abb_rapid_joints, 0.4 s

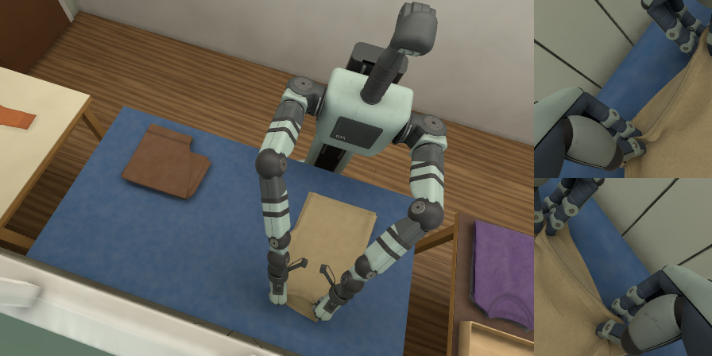R joints 100 5 34 63 14 -3 -27, 664 -61 27, -2 13 -99, 97 24 1, 4, tips 15 22 104, 18 39 105, 4 38 105, -11 39 102. L joints 100 6 36 63 16 -2 -28, 663 60 28, -2 -12 -99, -97 24 -1, 0, tips 13 -28 105, 18 -39 105, 3 -38 104, -10 -39 103. Torso joints 721. Base. Camera 784 -166 1175, -42 -6 -91, -31 95 7
T_ROB_R: MoveAbsJ [100.4,5.3,33.6,62.6,14.3,-3.1,-26.5], vmax, fine, tool0;
T_ROB_R: g_MoveTo 4.4;
T_ROB_R: Set_thumb [15.2,21.8,104.3];
T_ROB_R: Set_index [17.6,39.5,104.6];
T_ROB_R: Set_middle [3.7,38.2,105.4];
T_ROB_R: Set_ring [-11.0,38.7,102.4];
T_ROB_L: MoveAbsJ [100.1,6.2,35.8,63.2,15.9,-2.0,-28.0], vmax, fine, tool0;
T_ROB_L: g_MoveTo 0.0;
T_ROB_L: Set_thumb [13.4,-27.6,104.8];
T_ROB_L: Set_index [18.1,-39.3,104.6];
T_ROB_L: Set_middle [3.4,-38.5,103.6];
T_ROB_L: Set_ring [-10.5,-38.6,102.6];
Set_torso [721.1];
Set_base [0.0,0.0,0.0];

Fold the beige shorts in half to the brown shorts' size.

T_ROB_R: MoveAbsJ [106.1,7.0,34.2,68.8,16.1,-2.9,-25.3], vmax, fine, tool0;
T_ROB_R: g_MoveTo 0.0;
T_ROB_R: Set_thumb [18.2,63.1,82.3];
T_ROB_R: Set_index [14.3,16.0,89.4];
T_ROB_R: Set_middle [4.9,26.2,97.9];
T_ROB_R: Set_ring [-10.9,38.3,102.3];
T_ROB_L: MoveAbsJ [105.6,7.8,36.3,68.9,17.5,-2.3,-27.1], vmax, fine, tool0;
T_ROB_L: Set_thumb [19.2,-69.2,79.8];
T_ROB_L: Set_index [13.6,-15.7,90.4];
T_ROB_L: Set_middle [4.6,-29.6,98.0];
T_ROB_L: Set_ring [-11.0,-38.9,101.9];
Set_base [-0.1,0.0,0.0];
